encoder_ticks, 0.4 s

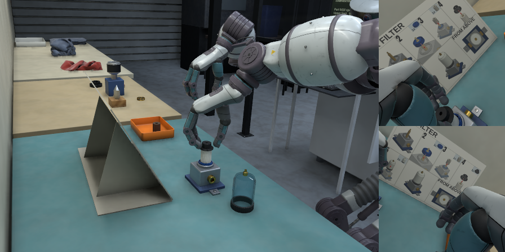R joints 121 42 -68 116 62 -91 59, 733 -78 995, 1 0 -100, 99 17 1, 47, tips 22 25 153, 34 92 155, 9 91 155. L joints 162 48 -127 114 74 -52 66, 772 183 932, 0 -1 -100, -99 11 0, 31, tips 21 -32 154, 34 -84 155, 9 -84 154. Torso joints 282. Camera 966 1044 1293, -15 -93 -34, -99 15 4
3428,2531,1278,3373,2756,1018,2715,47,22,25,153,34,92,155,9,91,155,3889,2598,601,3341,2885,1459,2794,31,21,-32,154,34,-84,155,9,-84,154,282

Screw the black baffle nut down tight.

3427,2532,1278,3374,2756,1019,2715,47,22,24,153,34,92,155,9,91,155,3759,2514,765,3308,2838,1028,3299,31,21,-32,154,34,-84,155,9,-84,154,283
